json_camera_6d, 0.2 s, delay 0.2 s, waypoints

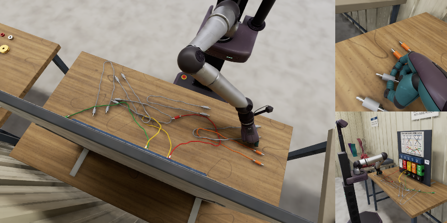R 448 139 1020, 39 31 86, 7 93 -37, 2, tips 18 34 106, 18 57 108, 7 44 64, -10 41 57, -21 40 52. Base. Camera 998, 0 -37 -93
{"arm": {"position": [0.448, 0.139, 1.020], "rotation": [0.916, -0.204, -0.344, 0.069, 0.928, -0.366], "gripper": 0.002, "thumb": [0.018, 0.034, 0.106], "index": [0.018, 0.057, 0.108], "middle": [0.007, 0.044, 0.064], "ring": [-0.010, 0.041, 0.057], "little": [-0.021, 0.040, 0.052]}, "base": [0.000, 0.000, 0.000]}

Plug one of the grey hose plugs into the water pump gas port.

{"arm": {"position": [0.437, 0.114, 0.955], "rotation": [0.909, -0.020, -0.417, -0.146, 0.920, -0.363], "gripper": 0.000, "thumb": [0.021, 0.055, 0.093], "index": [0.023, 0.037, 0.094], "middle": [0.007, 0.045, 0.063], "ring": [-0.011, 0.042, 0.056], "little": [-0.021, 0.041, 0.051]}, "base": [0.000, 0.000, 0.000]}
